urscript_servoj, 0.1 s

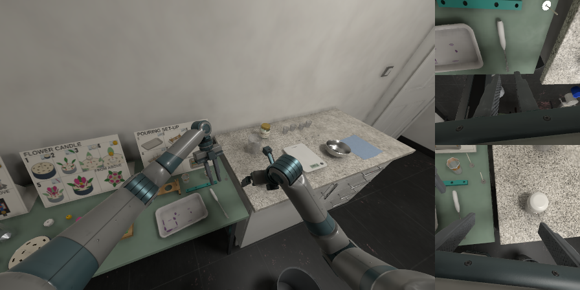R joints 19 25 -21 135 23 -116 36, 531 -229 1049, 45 1 -89, 2 -100 0, 128. L joints 55 0 -48 62 66 -112 75, 594 -44 1005, -43 -19 -88, 42 -91 0, 28. Torso joints 901. Base. Head -6 41. Camera 144 -8 1633, 74 -8 -66, -10 -100 0
servoj([0.3390, 0.4362, -0.3734, 2.3594, 0.3971, -2.0174, 0.6228]) # right
rq_move(0) # right
servoj([0.9657, -0.0008, -0.8368, 1.0766, 1.1519, -1.9489, 1.3064]) # left
rq_move(200) # left
set_torso([0.901])
set_base([0.000, 0.000, 0.0000])
set_head([-0.0999, 0.7199])

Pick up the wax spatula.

servoj([0.3367, 0.4377, -0.3716, 2.3638, 0.3979, -2.0177, 0.6235]) # right
servoj([0.9639, -0.0001, -0.8367, 1.0843, 1.1516, -1.9502, 1.3117]) # left
set_base([0.014, 0.012, -0.0195])
